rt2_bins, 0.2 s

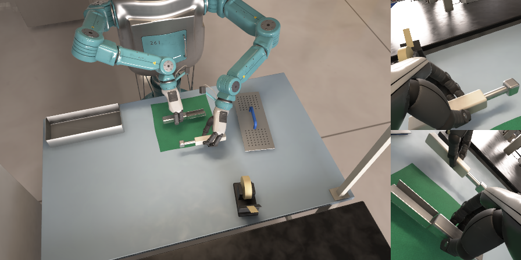R 508 -19 873, -3 2 -100, 100 0 -3, 19, tips 16 30 125, 22 63 125, 4 64 125. L 654 59 896, 0 -50 -87, -100 0 0, 19, tips 14 -28 124, 21 -61 125, 4 -62 125. Base. Camera 1312 -131 1935, -56 13 -82, 23 97 -1

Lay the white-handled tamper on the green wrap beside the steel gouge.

0 128 127 112 128 130 126 246 128 128 128 128 128 128 128 128 128 128 128 128 128 128 128 245 128 128 128 128 128 128 128 128 128 128 128 128
